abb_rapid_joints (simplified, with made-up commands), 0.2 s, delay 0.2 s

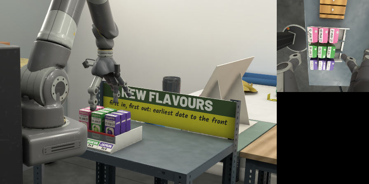R joints -20 23 19 107 -26 59 9, 482 301 169, 1 0 -100, 95 32 1, 121, tips 0 -73 176, 30 124 157, 0 71 178, -30 125 157. Torso joints 884. Base. Camera -526 -1129 560, 62 76 -20, 78 -63 3
MoveAbsJ [-19.8,23.3,19.0,106.6,-25.8,59.5,9.2], v10, fine, tool0;
g_MoveTo 120.9;
Set_thumb [0.0,-73.2,176.3];
Set_index [30.3,124.5,157.1];
Set_middle [0.0,71.0,178.3];
Set_ring [-30.3,124.6,156.8];
Set_torso [883.7];
Set_base [0.0,0.0,0.0];

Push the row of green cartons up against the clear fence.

MoveAbsJ [-20.4,25.7,18.4,107.5,-25.8,55.6,11.2], v150, fine, tool0;
g_MoveTo 121.7;
Set_thumb [0.0,-74.0,176.4];
Set_index [30.3,124.7,157.5];
Set_middle [0.0,72.1,178.1];
Set_ring [-30.3,124.0,157.3];
Set_base [-0.1,0.0,0.0];
